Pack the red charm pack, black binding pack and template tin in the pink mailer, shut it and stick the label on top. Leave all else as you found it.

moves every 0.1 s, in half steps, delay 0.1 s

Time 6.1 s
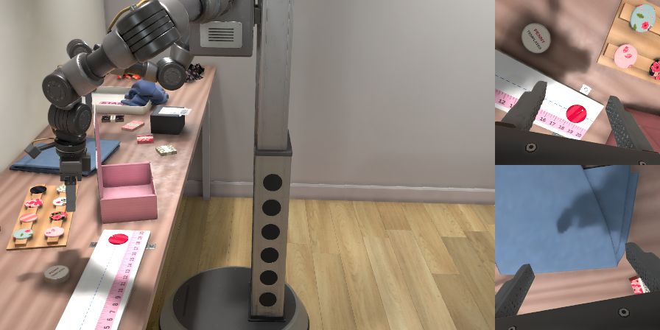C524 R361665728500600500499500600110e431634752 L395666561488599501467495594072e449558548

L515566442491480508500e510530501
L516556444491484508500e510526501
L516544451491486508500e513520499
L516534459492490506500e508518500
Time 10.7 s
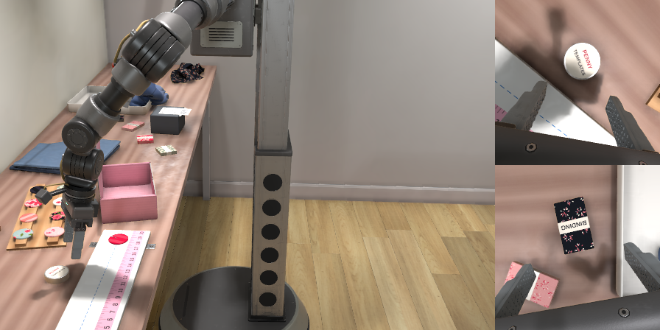C524 R377682818460591494484500599107e447584854 L396687544481598490453500588072e447570550

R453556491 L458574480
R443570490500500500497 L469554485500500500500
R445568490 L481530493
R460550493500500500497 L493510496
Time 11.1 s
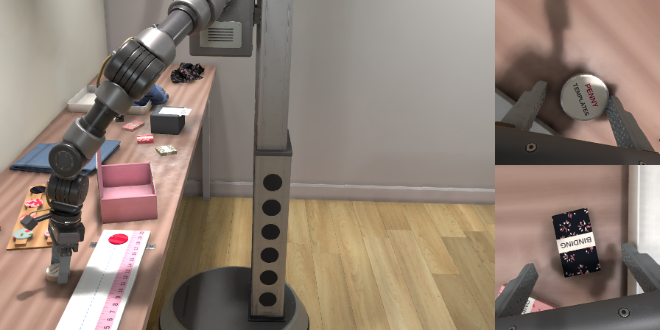C524 R366695816460591493484500599101e439594846 L390699541482598491454500589072e439580556

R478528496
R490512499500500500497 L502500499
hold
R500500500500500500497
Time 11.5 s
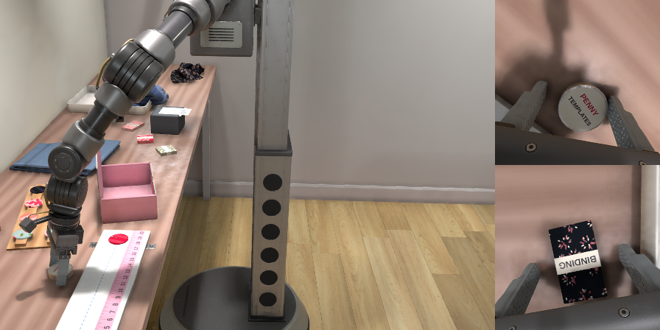C524 R363698815460591493484500599095e436597843 L390699541482598491453500589072e438580556

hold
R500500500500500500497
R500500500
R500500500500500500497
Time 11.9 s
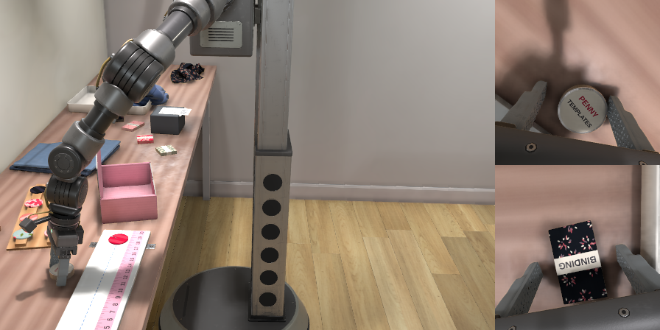C524 R363698815460591493484500599089e436597843 L390699541482598491453500589072e438580556

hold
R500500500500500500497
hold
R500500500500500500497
